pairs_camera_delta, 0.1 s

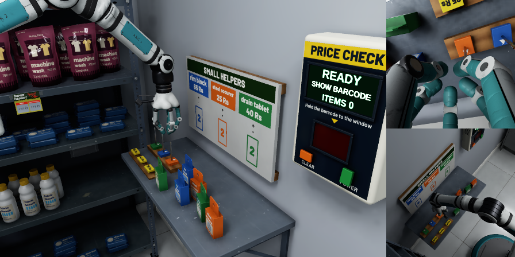R -101 4 1210, 5 95 32, 70 -26 66, 21, tips 0 -19 146, 18 -6 146, 11 15 147, -11 15 146, -18 -6 146. Base. Camera 663, -3 -92 -40

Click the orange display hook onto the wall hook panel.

position x=+4 y=+14 z=+20 rotation rx=+2.9 ry=+7.7 rz=+3.3 grip=+1 thumb thumb_x=+0 thumb_y=+0 thumb_z=+0 index index_x=+0 index_y=+0 index_z=+1 middle middle_x=+0 middle_y=+1 middle_z=+0 ring ring_x=+0 ring_y=+0 ring_z=+0 little little_x=+0 little_y=+0 little_z=+1
